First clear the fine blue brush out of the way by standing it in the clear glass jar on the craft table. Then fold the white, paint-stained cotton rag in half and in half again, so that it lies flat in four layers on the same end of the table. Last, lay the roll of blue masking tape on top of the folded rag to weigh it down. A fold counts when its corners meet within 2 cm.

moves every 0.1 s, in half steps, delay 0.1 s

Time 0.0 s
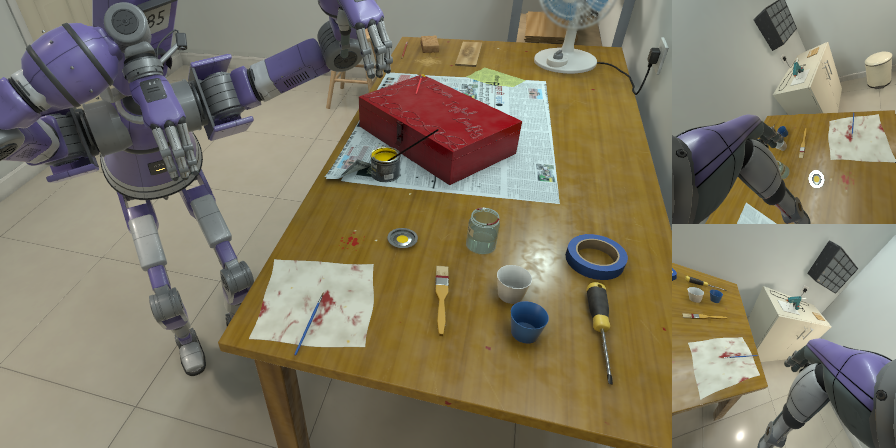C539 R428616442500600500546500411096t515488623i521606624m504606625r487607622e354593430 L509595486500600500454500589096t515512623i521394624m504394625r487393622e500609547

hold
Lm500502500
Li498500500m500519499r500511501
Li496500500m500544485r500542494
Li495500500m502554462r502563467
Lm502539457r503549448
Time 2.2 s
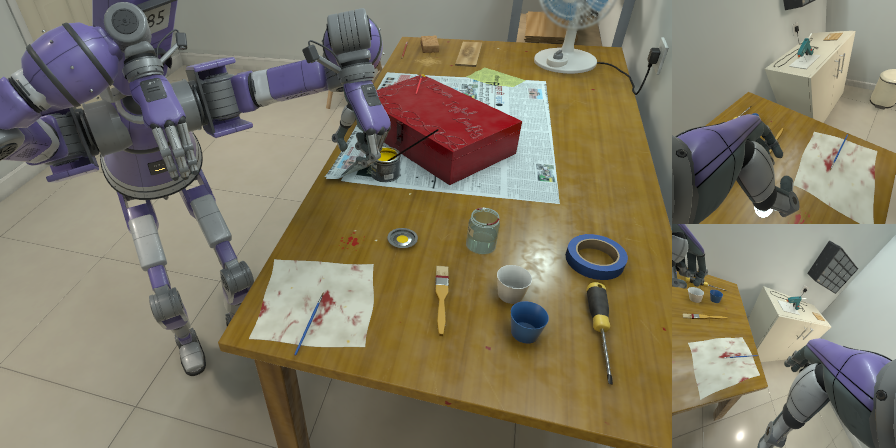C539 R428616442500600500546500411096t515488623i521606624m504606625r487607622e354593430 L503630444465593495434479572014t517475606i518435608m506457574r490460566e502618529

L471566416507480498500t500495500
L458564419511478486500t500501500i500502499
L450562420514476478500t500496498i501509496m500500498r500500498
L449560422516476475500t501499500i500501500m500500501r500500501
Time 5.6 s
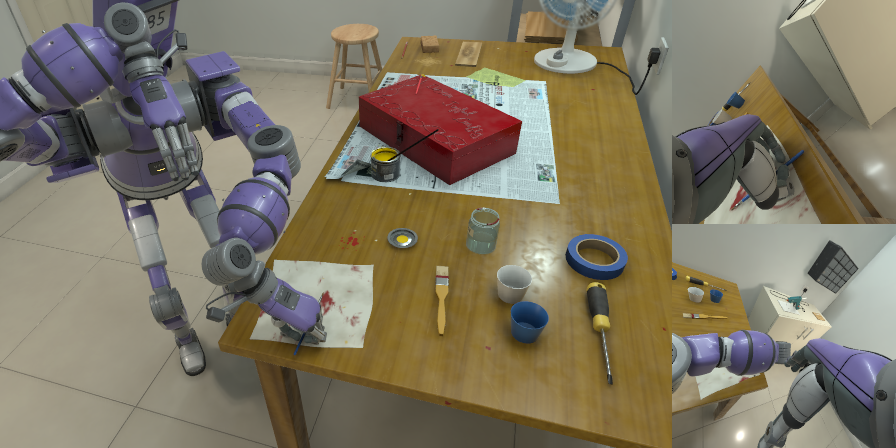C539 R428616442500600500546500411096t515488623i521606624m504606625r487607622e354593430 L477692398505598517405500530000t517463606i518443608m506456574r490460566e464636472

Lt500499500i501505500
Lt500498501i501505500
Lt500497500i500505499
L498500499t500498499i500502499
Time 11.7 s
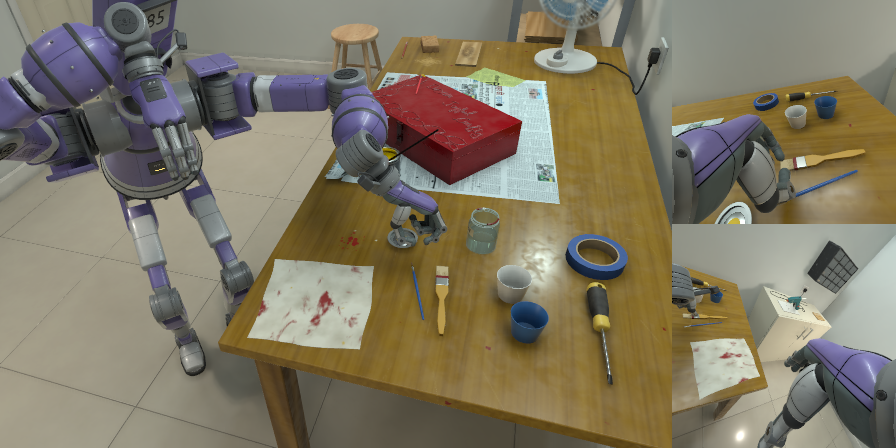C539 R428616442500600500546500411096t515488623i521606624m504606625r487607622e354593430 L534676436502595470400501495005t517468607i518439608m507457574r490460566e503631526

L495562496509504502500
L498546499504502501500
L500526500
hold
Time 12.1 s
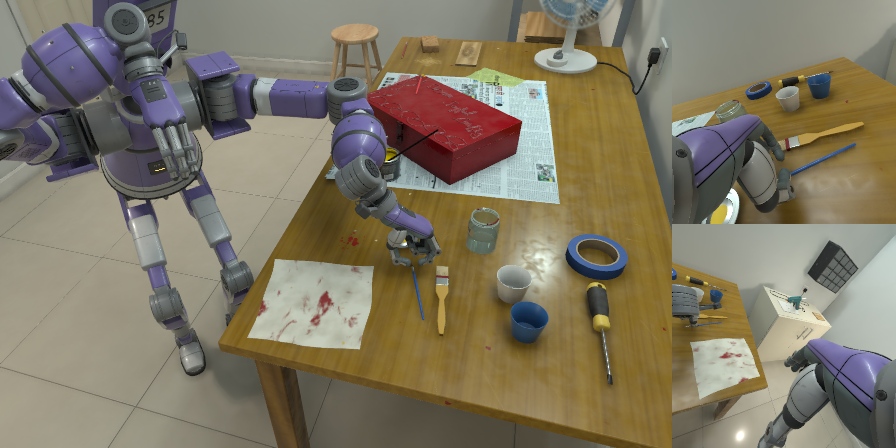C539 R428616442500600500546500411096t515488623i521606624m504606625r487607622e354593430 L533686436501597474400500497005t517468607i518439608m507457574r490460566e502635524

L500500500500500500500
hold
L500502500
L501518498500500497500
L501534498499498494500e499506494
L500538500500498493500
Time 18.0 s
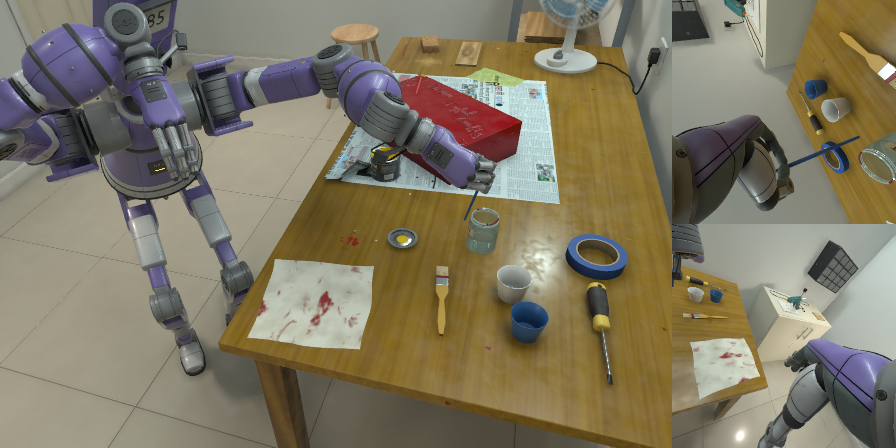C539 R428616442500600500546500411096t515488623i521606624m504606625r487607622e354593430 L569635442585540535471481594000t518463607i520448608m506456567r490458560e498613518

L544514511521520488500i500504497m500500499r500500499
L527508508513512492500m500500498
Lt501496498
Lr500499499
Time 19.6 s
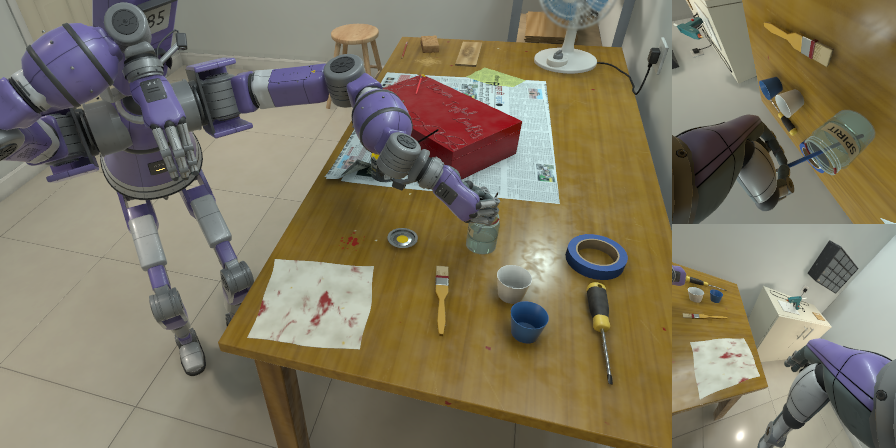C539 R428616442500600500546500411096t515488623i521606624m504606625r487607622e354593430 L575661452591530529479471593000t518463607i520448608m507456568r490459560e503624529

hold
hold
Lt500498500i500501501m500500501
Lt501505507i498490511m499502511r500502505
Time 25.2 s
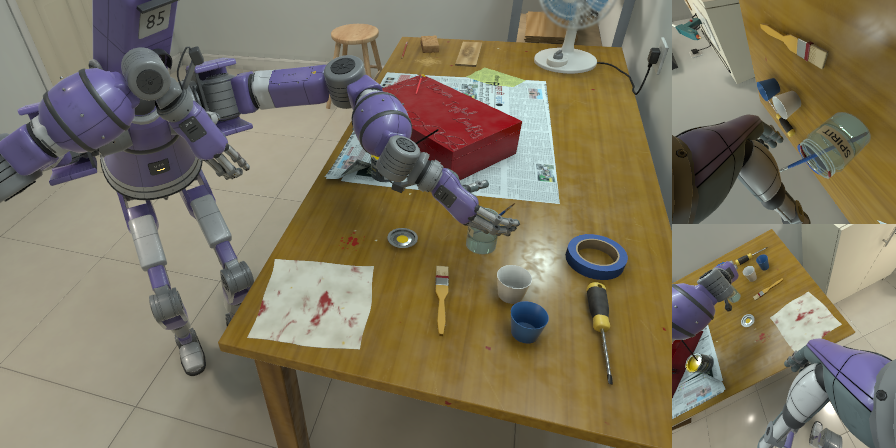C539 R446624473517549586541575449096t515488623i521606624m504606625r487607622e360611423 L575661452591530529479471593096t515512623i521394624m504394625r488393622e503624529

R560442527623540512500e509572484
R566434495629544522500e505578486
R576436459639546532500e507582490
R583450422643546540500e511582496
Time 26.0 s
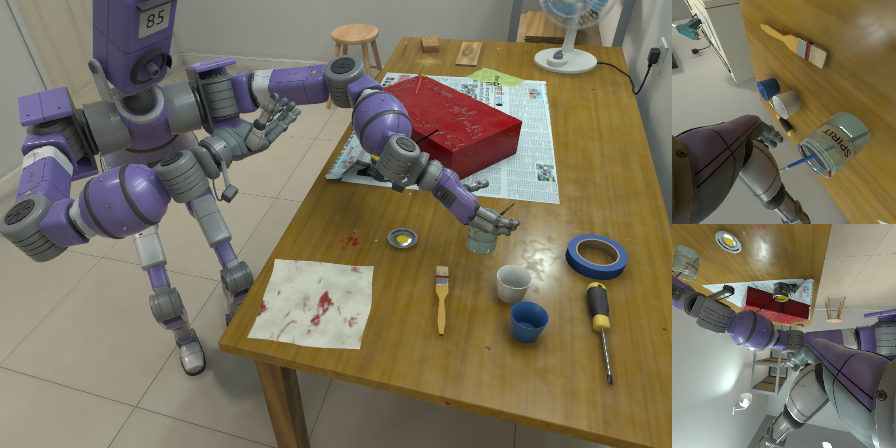C539 R480607451580440510518538591096t515488623i521606624m504606625r487607622e365644422 L575661452591530529479471593096t515512623i521394624m504394625r488393622e503624529

R580620350643542563500e521552516
R569598352615548556500
R557570355595552554500
R536554372580550550500e540452510
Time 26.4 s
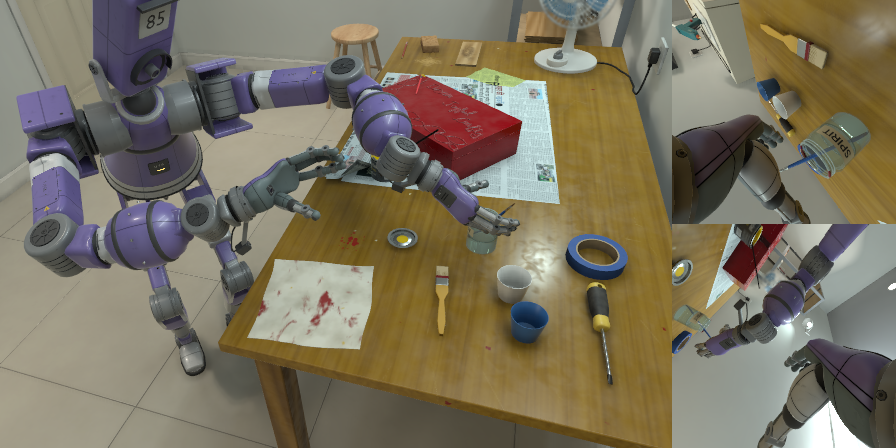C539 R496630418586500449547463580096t515488623i521606624m504606625r487607622e370647424 L575661452591530529479471593096t515512623i521394624m504394625r488393622e503624529

R518556396576546549500e540450513
R502558421574542548500
R490552447571538546500
R480544473568532543500
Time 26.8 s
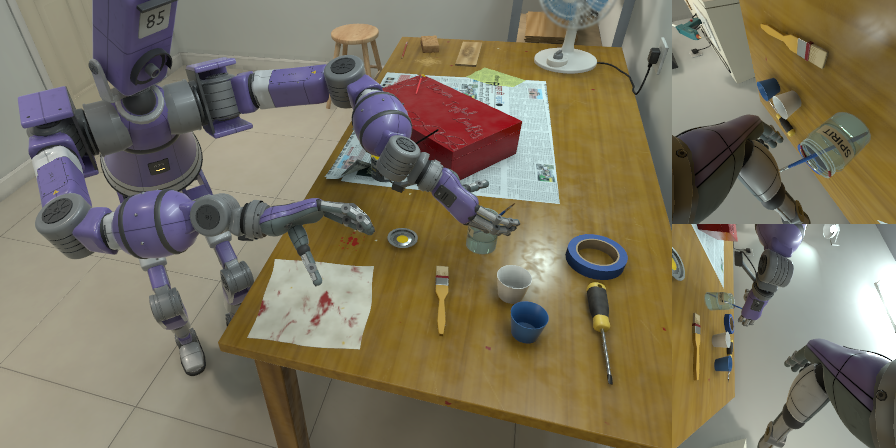C539 R497644398558556442581453536096t515488623i521606624m504606625r487607622e378637427 L575661452591530529479471593096t515512623i521394624m504394625r488393622e503624529

R474536495564526541500e531450518
R470526513560522537500e527450518
R469514524553518532500e522456517
R472508534550512530500e524464521
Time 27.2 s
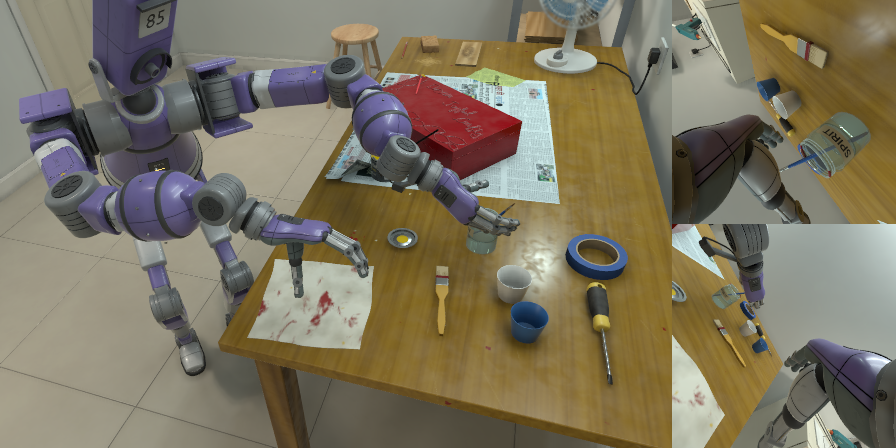C539 R491653398529590467595470502096t515488623i521606624m504606625r487607622e384628431 L575661452591530529479471593096t515512623i521394624m504394625r488393622e503624529

R471502536545510526500e524468518
R470504530540508523500e516474515
R466512509531506518500e508484506
R462524487521506516500e498494499
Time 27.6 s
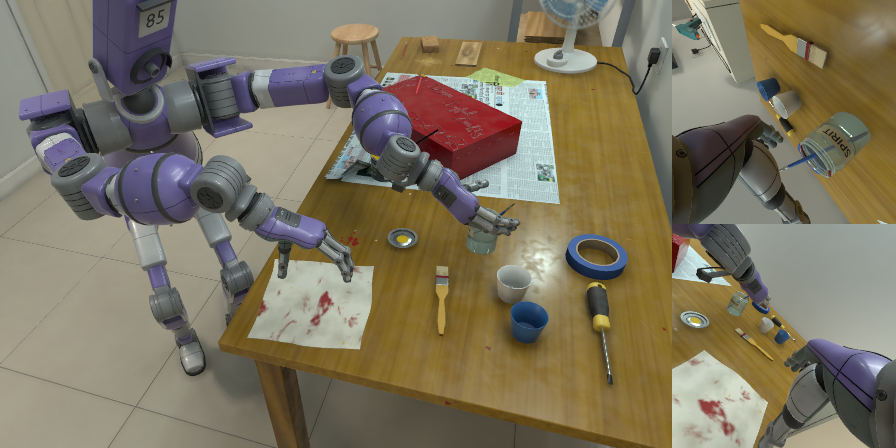C539 R484654406511599496599489489096t515488623i521606624m504606625r487607622e387623434 L575661452591530529479471593096t515512623i521394624m504394625r488393622e503624529

R460532470513506512500e492500494
R466534465507504508500e489508492
R476526472502502504500e492508491
R486516485500502503500
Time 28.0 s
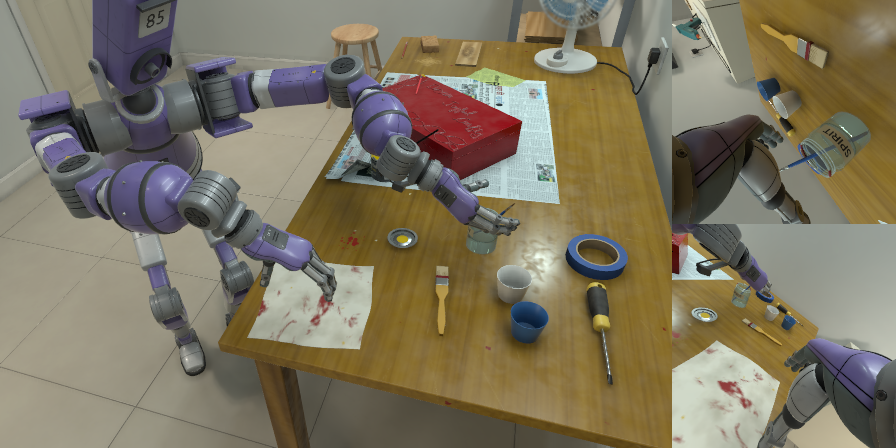C539 R477661401504600504599497485096t515488623i521606624m504606625r487607622e385624432 L575661452591530529479471593096t515512623i521394624m504394625r488393622e503624529

R495504494
hold
hold
hold
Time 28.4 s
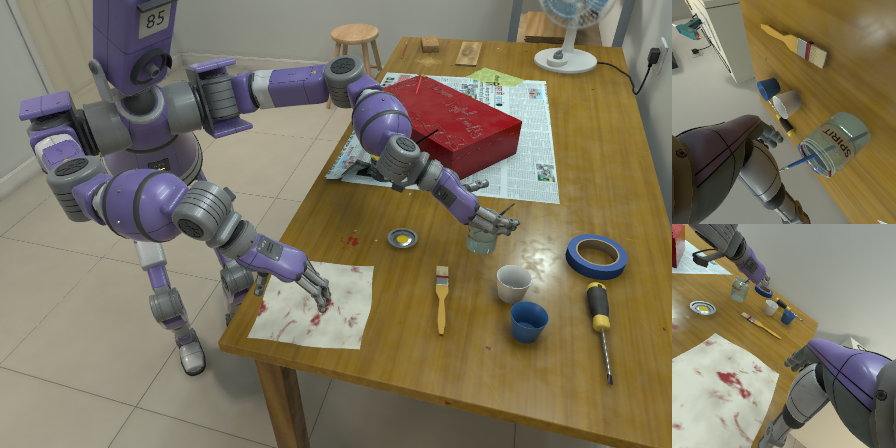C539 R475662399503600504599498484096t515488623i521606624m504606625r487607622e385624432 L575661452591530529479471593096t515512623i521394624m504394625r488393622e503624529

hold
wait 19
R502504501t500502501i500498501m500498500r500498500 L474486491t500492502i500506502m500502500r500502500
R502508501t500507501i500493501m500492500r500492500 L444470481499500502500t500486502i500513502m500508500r500507500
R502510501t500511501i500489501m500488500r500488500 L420456473498498506500t500483501i500515501m500512500r500512500
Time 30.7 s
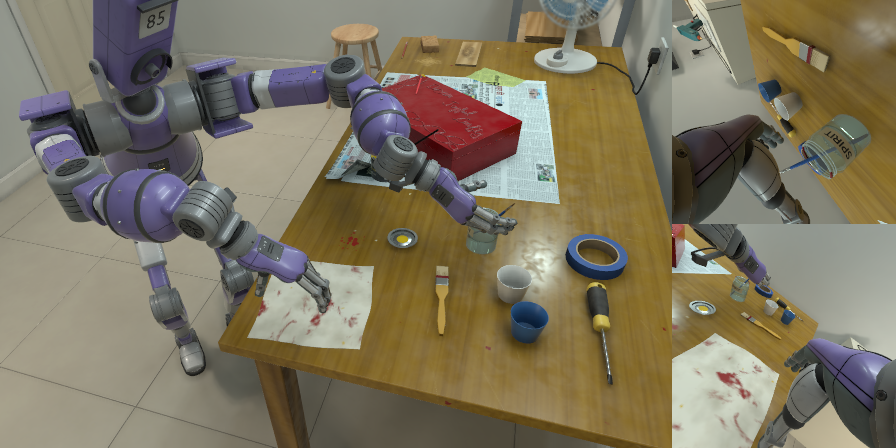C539 R476662399503600504599498484096t515491624i521602625m504603625r488603622e385625432 L569658450591530529480471593091t515505624i521401626m504397625r488397622e502623529

R502510501t500513500i500487500m500488500r500488500 L420454473496492512500t500488500i500511500m500512500r500511500e490466483
R502512501t500512500i500489500m500488500r500488500 L437462478490486520500t500496500i500503500m500512500r500511500
R502512501t500505500i500498500m500498500r500494500 L459472484487482528500t500497500i500504500m500505500r500505500
R502512501t500518500i500490500m500493500r500495500 L476480489484480531500m500505500r500505500
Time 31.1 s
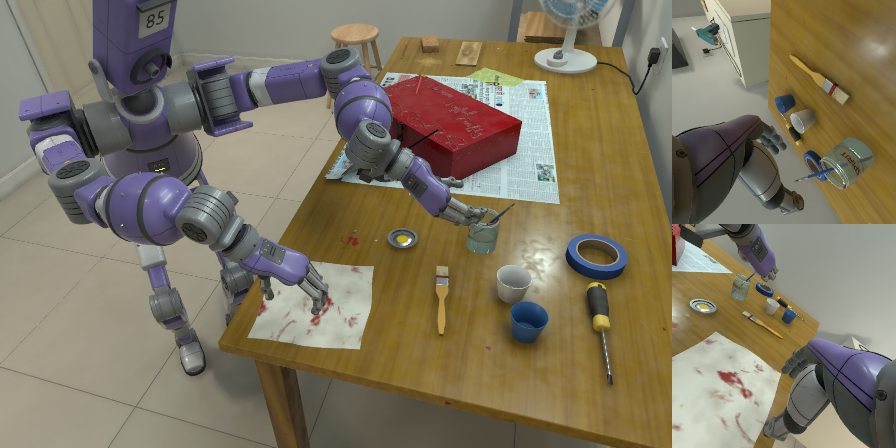C539 R476665400503600504599498484069t515505624i521589626m504589625r488588622e385626432 L556651446583544534476474593068t515494625i521412626m504412625r488411622e501617525

R503512502t500503500i500497500m500496500 L482482491484482531500t500495500i501500500m500499500r500503500
R502512501t500511500i500494500m500495500 L482484491484482531500t500499500i500501500m500502500r500501500
R504512501t500494500i500502500m500499500 L483484492484480531500t500498500i500502500r500501500
R504514501 L483484492484480531500t500494500i500505500m500503500
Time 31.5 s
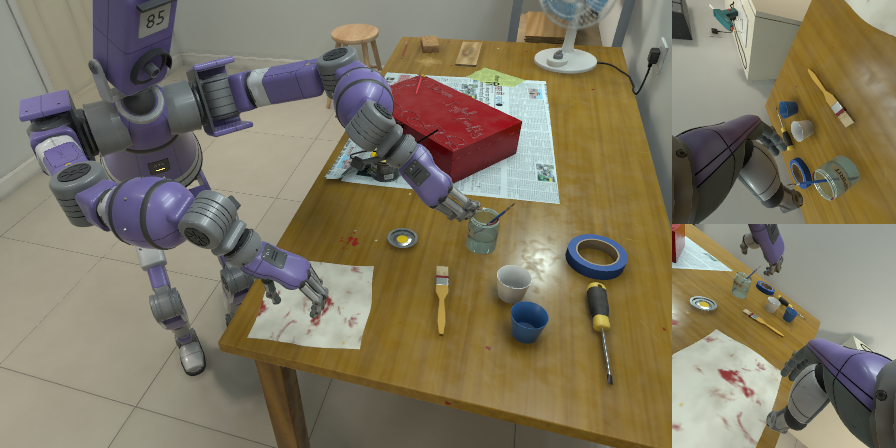C539 R476667400503600504599498484054t515515625i521583626m504585625r488586622e385627432 L552648444566564538468478592062t515491625i521414626m504413625r488413622e499615520

R503516502m500501500 L482484494484480531500t500501500i500500499m500501500
R502514501 L476486495483480530500i500499500
R502514501 L470490497482478527500
R502512501 L457502500482474521500
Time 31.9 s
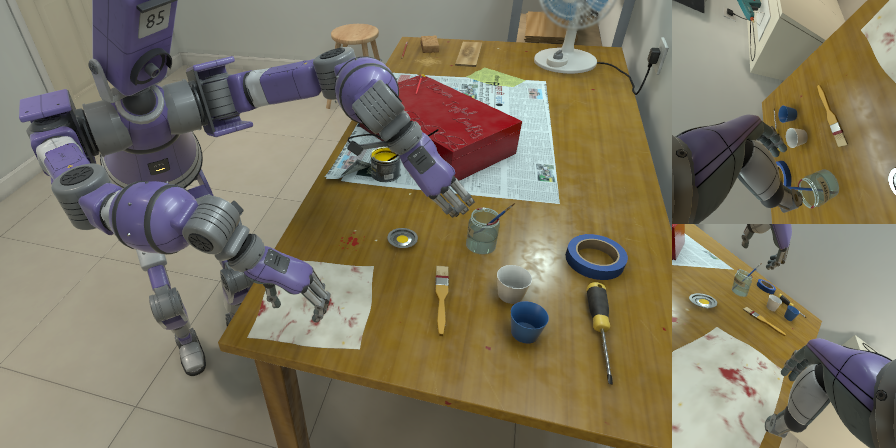C539 R477670400503600504599498484062t515508625i521585626m504586625r488586622e385629432 L546646443545581538459481589062t515491625i521415626m504415625r488413622e498614518

R502514501 L441512506480470517500e504496521
R503512500 L431518508479468512500
R503512502 L429520512480468510500
R503512502 L426524512480468510500
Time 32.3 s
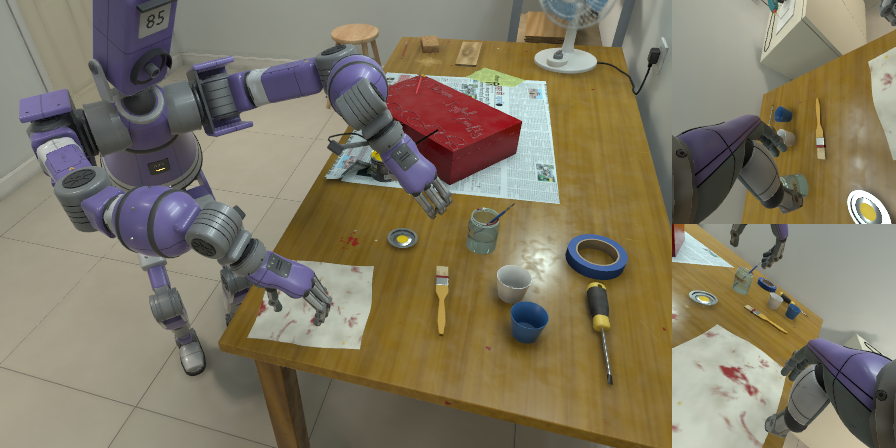C539 R478673401503600504599498484062t515508625i521585626m504586625r488586622e386630432 L532650445529590533442489581062t515491624i521415626m504414625r488413622e499614522

R503512500 L426524512480468510500
R503510500 L426522509480468510500
R502510501 L425524506478466509500e503504510
R502510501 L428526503478466509500e500500500
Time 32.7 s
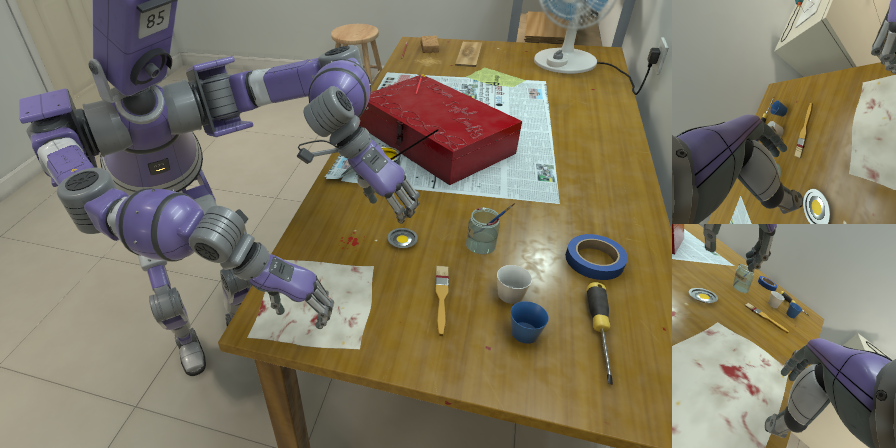C539 R478675401503600504599498484062t515508625i521585626m504586625r488586622e386632432 L516655446517595525426496567062t515491624i521415626m504414625r488413622e501616526

R502510501 L433526500480466507500
R502508501 L436528492480466507500
R502508501 L438530486480466507500
R502508501 L441530486481466506500
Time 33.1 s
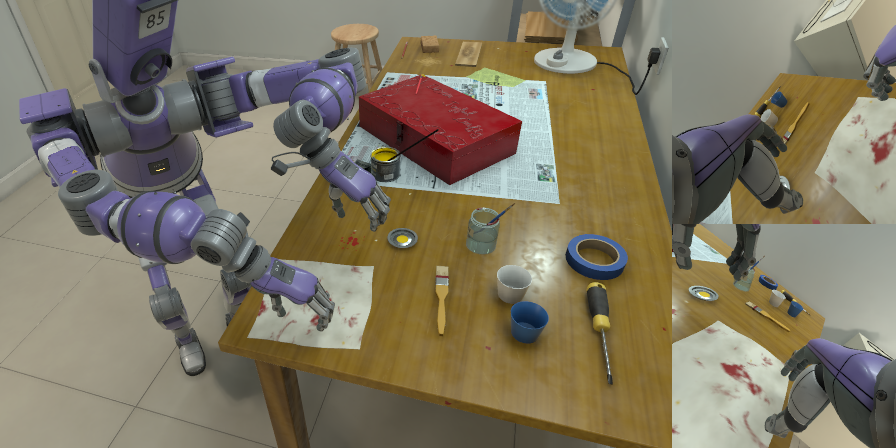C539 R478677401503600504599498484062t515508625i521585626m504586625r488586622e386633432 L502661445508599513412501547062t515491624i521415626m504414625r488413622e500617523

R502508501 L441530486481466506500
R502508501 L439530484481466506500
R502508501 L442532487481468506500e489506462
R502506501 L454546488486474505500e489510464
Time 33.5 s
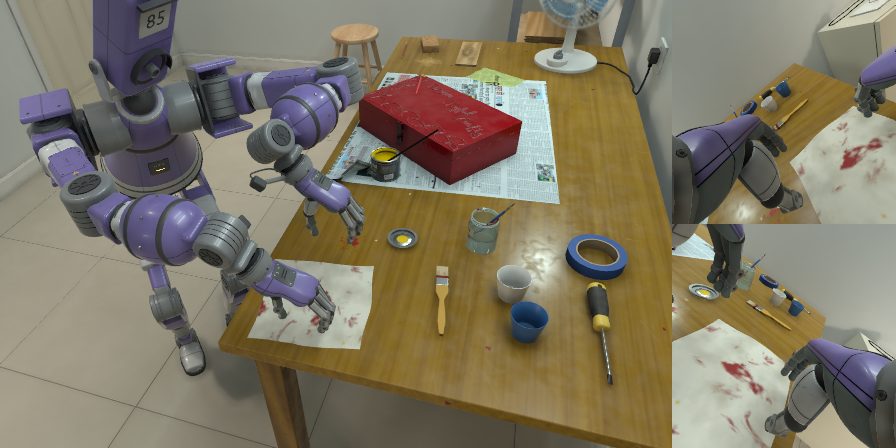C539 R479679401503600504599498484062t515508625i521585626m504586625r488586622e386633432 L489667441502600500403502525062t515491624i521415626m504414625r488413622e499619515

R500504500 L466558492490482503500
R500506500 L482562497494490501500
R501504498 L496550499497496500500
R502502501 L500530500
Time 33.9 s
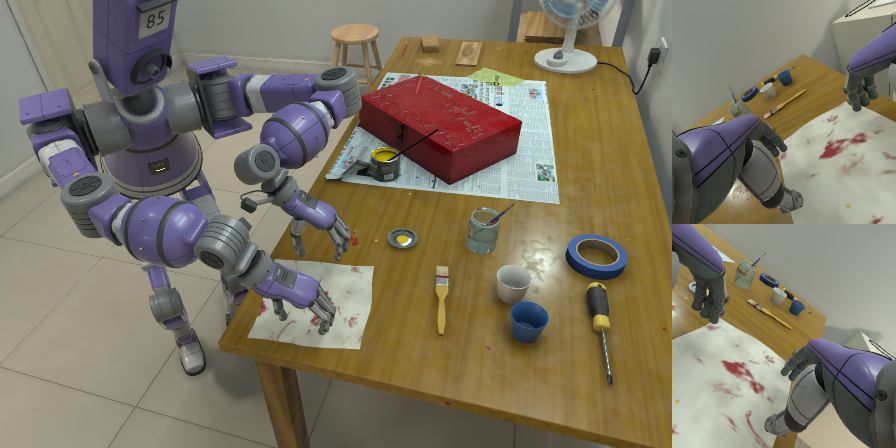C539 R479680401503600504599498484062t515508625i521585626m504586625r488586622e387634432 L485678440502600496401502516062t515491624i521415626m504414625r488413622e498624511

hold
L500500500
L500500500
R500504500 L500502500
R500514500 L500514500
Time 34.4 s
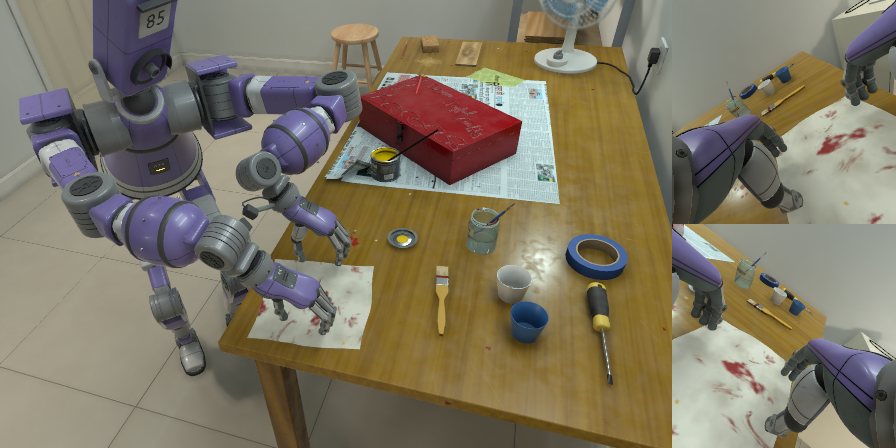C539 R479680401503600504599498484062t515508625i521585626m504586625r488586622e387634432 L485680440501600496401502516062t515491624i521415626m504414625r488413622e498625511

R500526500 L500526500
R500536500 L500536500
R500538500 L500536500
R500530500 L500530500e500508497
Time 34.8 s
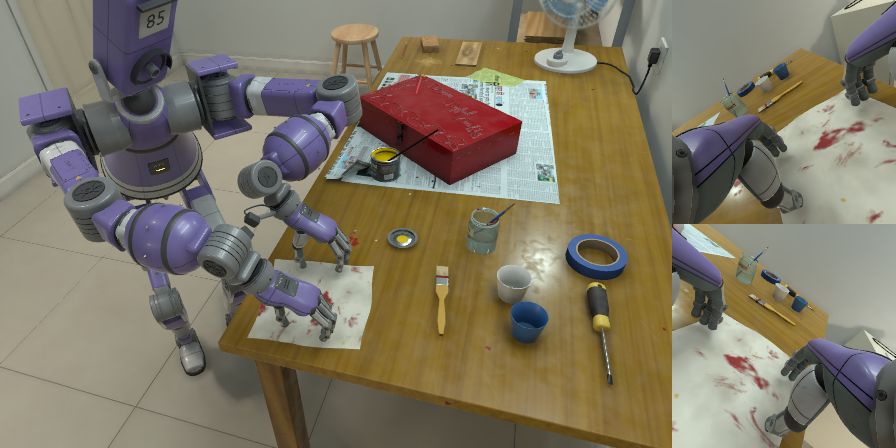C539 R479686401503600504599498484062t515508625i521585626m504586625r488586622e387638433 L485686440501600496401502516062t515491624i521415626m504414625r488413622e498628510

R500524500 L500524500
L500514500
hold
hold
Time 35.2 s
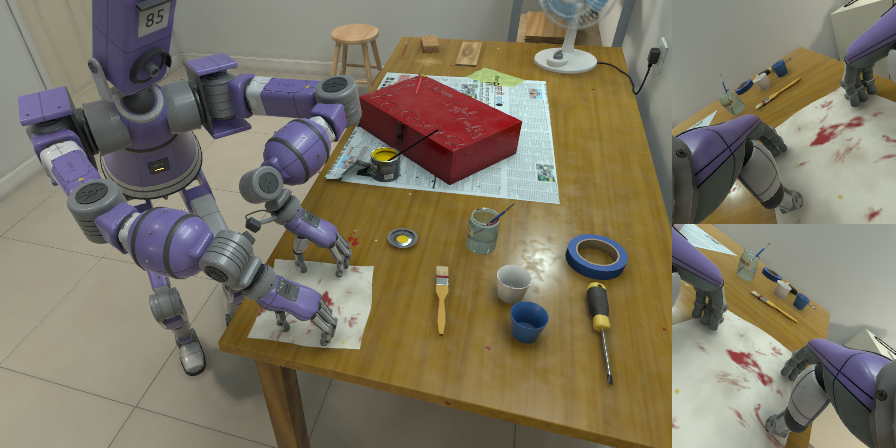C539 R479688401502600504599498484062t514508624i521585626m504586625r488586622e387639433 L485688440501600495401502516062t515492624i521415626m504414625r488413622e498628510

hold
R500514497500500500500t501503500i500498500m500497500r500497500 Lt500497500i500502500m500503500r500503500
Rt501505500i500496500m500495500r500495500 Lt500495500i500504500m500505500r500505500
Ri500496500r500495500 Li500504500r500505500
Rt500505500i500495500m500495500r500495500 Lt500495500i500505500m500505500r500505500
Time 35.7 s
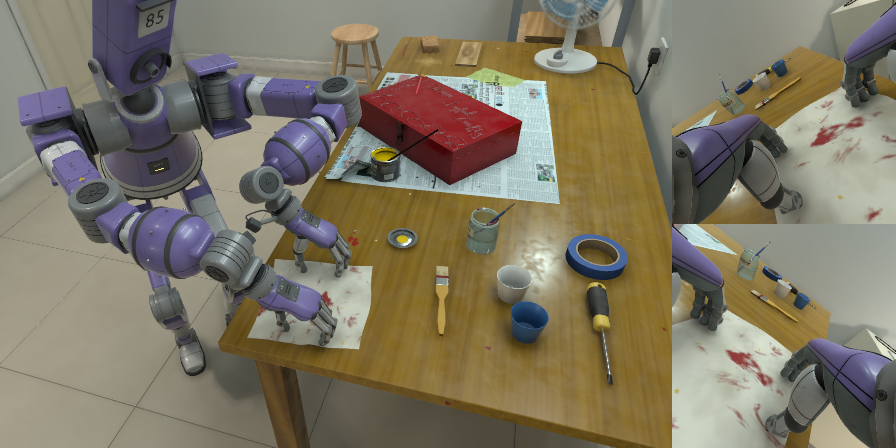C539 R479688401502600504599499484058t515509624i521582626m504582625r488581622e388639433 L485688440501600495401501516058t514491624i521418626m504418625r488418622e498628510

Rt500505500i500495500m500495500r500495500 Lt501495500i500505500m500505500r500505500
Ri500495500m500495500r500495500 Li500505499r500505500
Rt500501500i500495500m500495500r500495500 Lt500494500i500506499m500504500r500505500
Ri500495500m500495500r500495500 Li500505500m500504500r500505500
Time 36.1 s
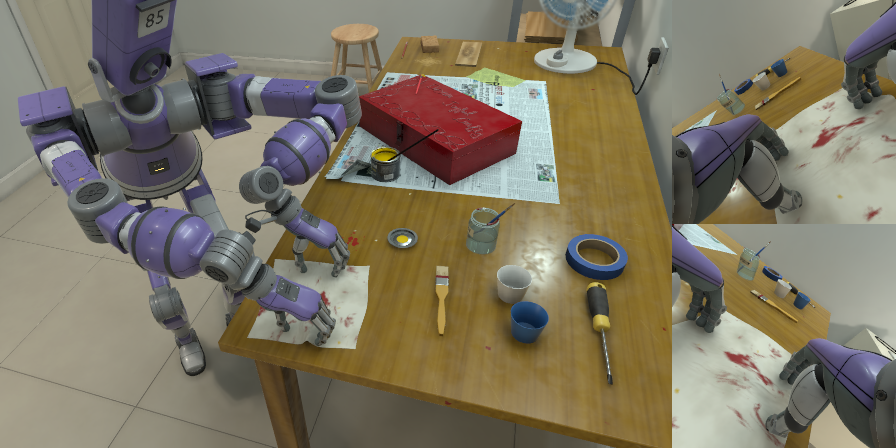C539 R479688401502600504599499484052t515509624i521576626m504577625r488575622e388639433 L485688440501600495401501516052t515490624i521425625m504422625r488424622e498628510

Ri500494500m500496500r500495500 Lm500504500r500505500
Ri500494500m500496501r500495500 Lt501499500i500504500m500504500r500505500
Ri500494500m500496501r500495500 Li500505500m500504500r500505500
Ri500494499m500496500r500495500 Lm500504500r500505500
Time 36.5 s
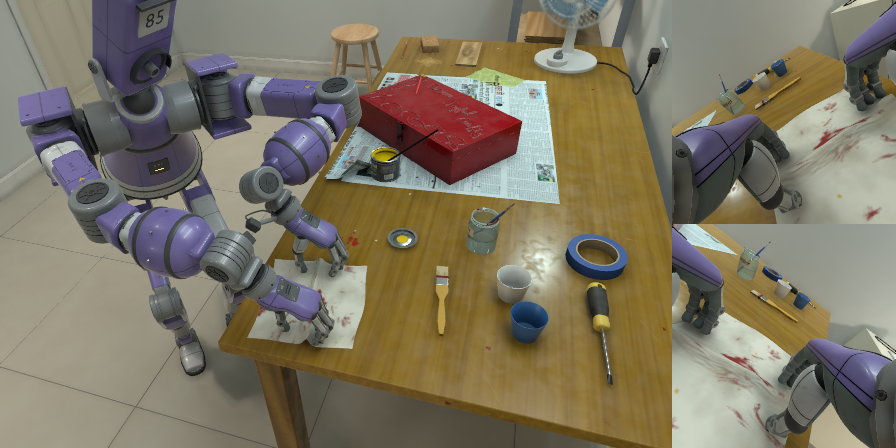C539 R479688401502600504599498484047t515508624i521568626m504572625r488569622e388639433 L485688440501600495401501516047t515491624i521430625m504427625r488431622e498628510

Ri500494500m500495500r500495500 Li500504501m500504501r500505500
Ri500495500m500495500r500495500 Li500504500m500504501r500505500
Ri500496500m500496500r500495500 Li500506500m500504501r500505500
Ri500494500m500496501r500495500 Li500506500m499504501r500505500
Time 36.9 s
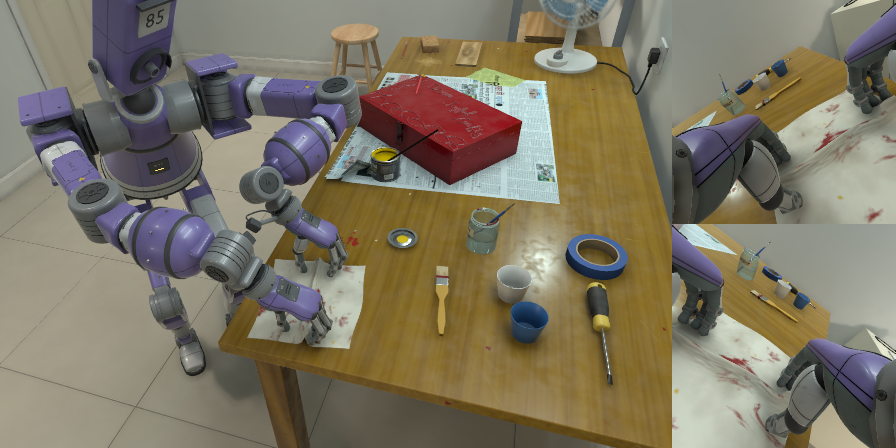C539 R479688401502600504599498484040t515509624i521561625m504566625r488562622e388639433 L485688440501600495401502516042t515491624i521436626m505432625r488437622e498628510

Rm500496500r500495500 Li500506500m499504501r500505500
Ri500495500m500496500r500495500 Li500506499m500504500r500506500
Ri500494499m500496500r500494500 Li500506499m500505500r500506500
Ri500494500m500496501r500494500 Li500505500m500504500r500506500
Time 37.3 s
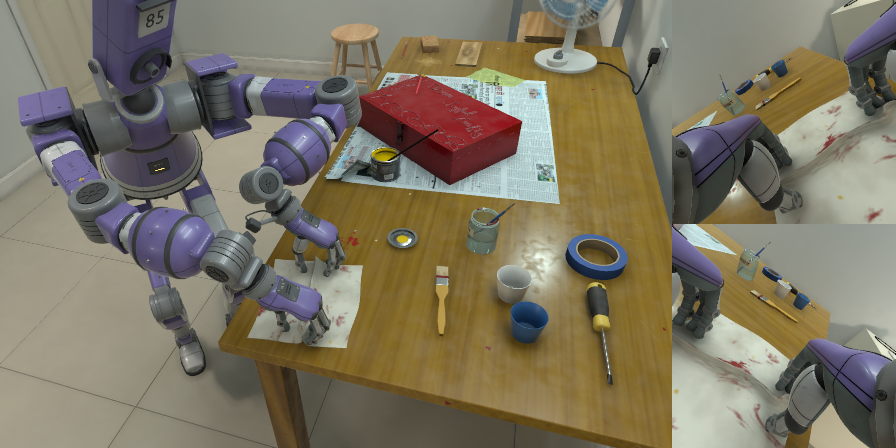C539 R479688401502600504599498484035t514508624i521555625m504561625r488556622e387639433 L485688440501600495401502516035t515491624i521444625m504438625r488444622e498628510

Ri500495500m500496500r500494500 Lm500504501r500506500
Ri500495499m500496500r500494500 Li500504500m500504500r500506500
Ri500495498m500496500r500495500 Li500505500m500504501r500505499
Ri500497499m500496500 Li500505500m500504501
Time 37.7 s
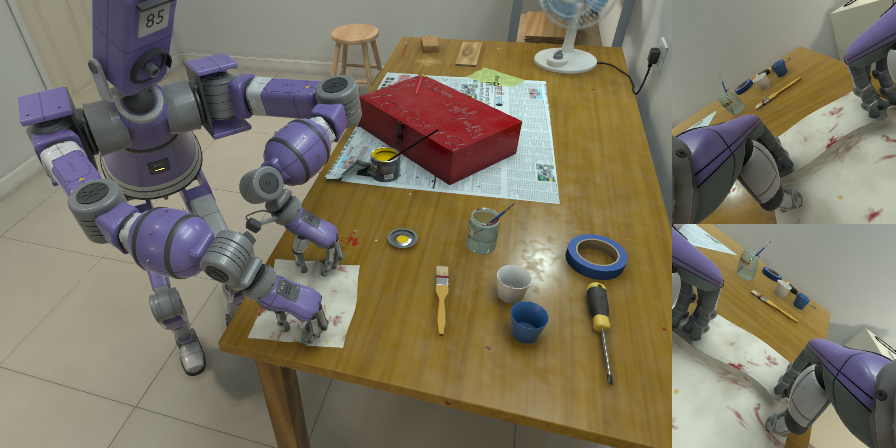C539 R479688401502600504599499484028t515509624i521548624m504555625r488548622e388639433 L485688440501600495401502516030t515491624i521449626m504444625r488452622e498628510

Rm500496501 Li500505499m500504501
Rm500497500 Lm500504501
R500512497m500496501 Lm500504501
Rm500497501 Lm500504501
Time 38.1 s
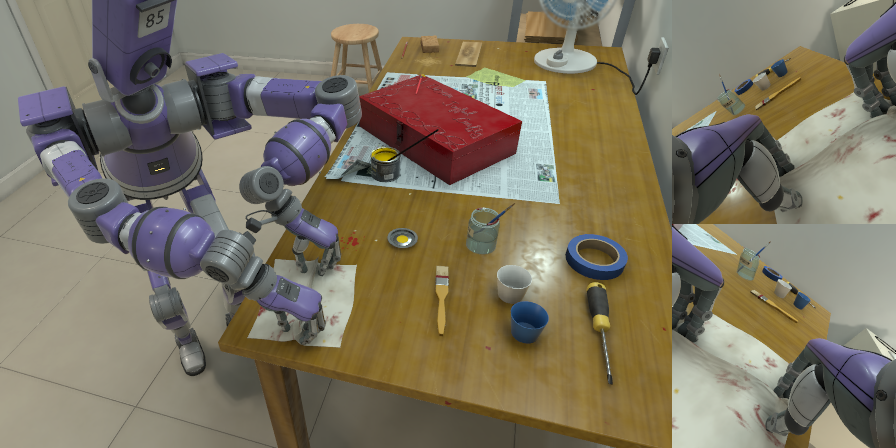C539 R479688401502600504599499484025t514509624i521547624m504550625r488547622e388639433 L485688440501600495401502516024t515491624i521453624m504451624r488453621e498628510

Rm500497501 Lt501484500i500502499m500499500
Rt501524498i499495498m500499499 Lt502468495i499510495m500502498
Rt503539492i498487494m500496496 Lt504456489i498517491m501507496
Rt504548485i498481490m501492494 Lt504461486i497516491m501510495
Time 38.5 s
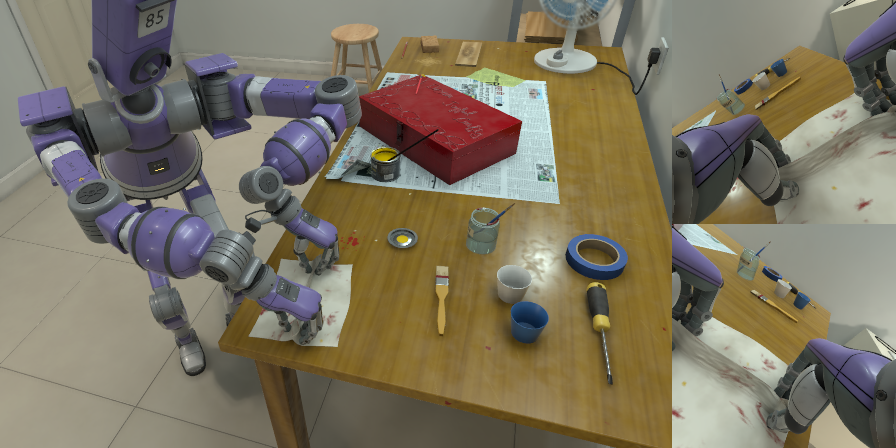C539 R479688401502600504599499484001t515527623i520542622m504545623r488547622e387639433 L485688440501600495401501516001t515472623i521458622m505454623r488453621e498628510

Rt504533487m501491496 Lm500509496
Rt504534487i497484491 Lt504468487m500508496
Rt504535486 Lt504467486
Rt504535485
